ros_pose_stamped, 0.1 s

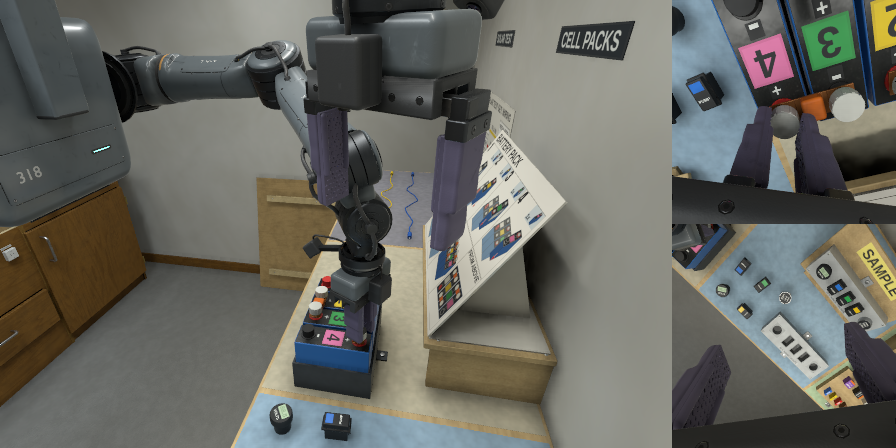R 604 -218 453, 2 6 -100, 85 -53 -1, 94. L 560 -7 132, 0 -1 -100, 48 88 -1, 22. Base. Camera 621 -468 563, -19 87 -45, 98 20 -2
right_pose: {position: {x: 0.6039, y: -0.2175, z: 0.4525}, orientation: {x: -0.873, y: -0.487, z: -0.023, w: 0.021}}
right_gripper: {position: 0.0940}
left_pose: {position: {x: 0.5600, y: -0.0067, z: 0.1318}, orientation: {x: 0.247, y: 0.969, z: -0.003, w: 0.002}}
left_gripper: {position: 0.0222}
base: {forward: 0.0000, left: 0.0000, turn_left: 0.000}

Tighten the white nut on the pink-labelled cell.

right_pose: {position: {x: 0.6036, y: -0.2173, z: 0.4529}, orientation: {x: -0.873, y: -0.486, z: -0.023, w: 0.021}}
left_pose: {position: {x: 0.5594, y: -0.0056, z: 0.1319}, orientation: {x: 0.485, y: 0.875, z: -0.002, w: 0.001}}
left_gripper: {position: 0.0162}
base: {forward: 0.0000, left: 0.0002, turn_left: 0.000}
